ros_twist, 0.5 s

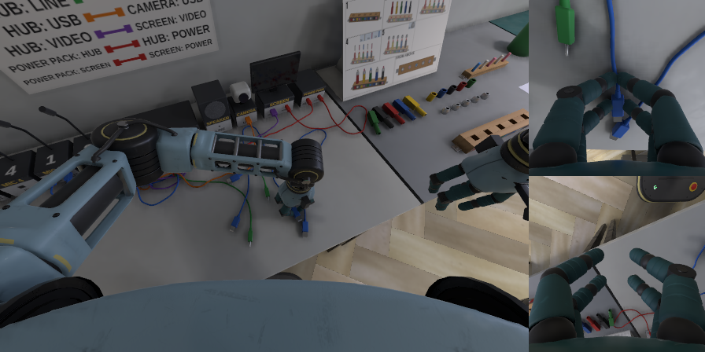R 288 -368 191, 0 0 -100, 0 100 0, 27, tips 18 -22 131, 19 22 131, -19 21 131, -19 -21 131. L 340 -79 15, 0 0 -100, 40 -92 0, 0, tips 19 6 131, 19 -7 132, -19 -11 131, -19 14 131. Base. Head 0 60. Camera 119 -2 570, 50 0 -87, 0 -100 0

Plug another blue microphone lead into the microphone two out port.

right_twist: {linear: {x: 0.000, y: 0.000, z: 0.000}, angular: {x: 0.00, y: 0.00, z: 0.00}}
right_gripper: {position: 0.027}
right_thumb: {thumb_x: 0.000, thumb_y: 0.000, thumb_z: 0.000}
right_index: {index_x: 0.000, index_y: 0.000, index_z: 0.000}
right_middle: {middle_x: 0.000, middle_y: 0.000, middle_z: 0.000}
right_ring: {ring_x: 0.000, ring_y: 0.000, ring_z: 0.000}
left_twist: {linear: {x: -0.001, y: 0.001, z: 0.033}, angular: {x: 0.00, y: 0.00, z: 0.00}}
left_gripper: {position: 0.000}
left_thumb: {thumb_x: 0.000, thumb_y: 0.002, thumb_z: 0.001}
left_index: {index_x: 0.000, index_y: 0.000, index_z: 0.000}
left_middle: {middle_x: 0.000, middle_y: 0.000, middle_z: 0.000}
left_ring: {ring_x: 0.000, ring_y: 0.000, ring_z: 0.000}
cmd_vel: {linear: {x: 0.000, y: 0.000}, angular: {z: 0.000}}
head: {pan: 0.00, tilt: 0.00}
